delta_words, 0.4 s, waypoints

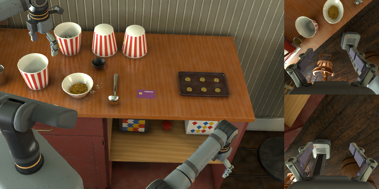R 329 1183 706, 0 100 0, 71 0 -71, 106. L -331 874 1019, -4 100 1, 76 4 -65, 106. Camera 2125, 3 74 67, 100 -4 0

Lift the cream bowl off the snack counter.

R away 1 open 1 L left 8 down 124 away 32 tipaway 11 ccw 24 tipleft 7
